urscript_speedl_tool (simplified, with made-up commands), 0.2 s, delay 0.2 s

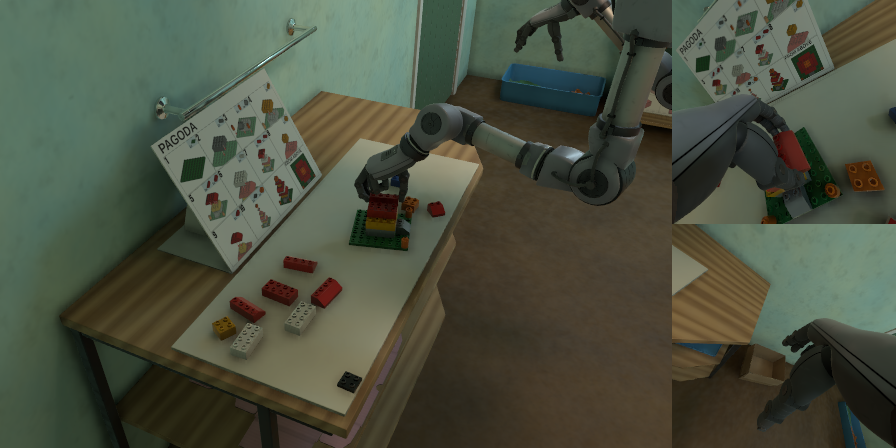R 544 590 1590, 6 100 8, -77 -1 63, 96, tips 15 -12 123, 26 105 124, 5 106 125, -16 106 122, -40 102 103. L 103 743 1123, 1 100 2, 99 0 -16, 57, tips 16 -7 125, 23 -80 125, 5 -80 125, -12 -43 56, -28 -41 51. Base. Camera 1583, 0 59 81, 100 0 0

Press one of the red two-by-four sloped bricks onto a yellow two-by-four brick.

right: speedl(in_tool([0.000, 0.000, 0.000, 0.00, 0.00, 0.00]), a=5)
right: rq_move(0)
right: set_thumb([0.000, 0.000, 0.000])
right: set_index([0.000, 0.000, 0.000])
right: set_middle([0.000, 0.000, 0.000])
right: set_ring([0.000, 0.000, 0.000])
right: set_little([0.000, 0.000, 0.000])
left: speedl(in_tool([0.001, -0.003, 0.009, 0.00, 0.00, 0.00]), a=5)
left: rq_move(141)
left: set_thumb([0.000, 0.000, 0.000])
left: set_index([0.000, 0.000, 0.000])
left: set_middle([0.000, 0.000, 0.000])
left: set_ring([0.000, 0.000, 0.000])
left: set_little([0.000, 0.000, 0.000])
set_base([0.000, 0.000, 0.00])
